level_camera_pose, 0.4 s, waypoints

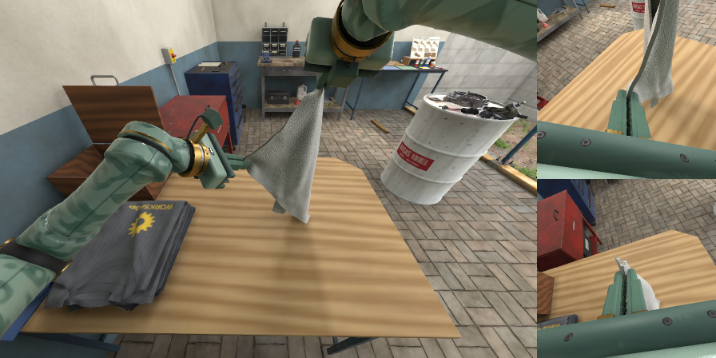R 110 94 391, 0 62 78, 100 8 -6, 4. L -63 263 351, 57 54 62, 48 39 -79, 3. Base. Head 0 42. Camera 1388, 0 67 74, 100 0 0
R528523348500562578600508494004 L484566338557554562548539421003 B500500500 E500500

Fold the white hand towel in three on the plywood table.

R529524348500562579597519486003 L476553343541562567535558426003
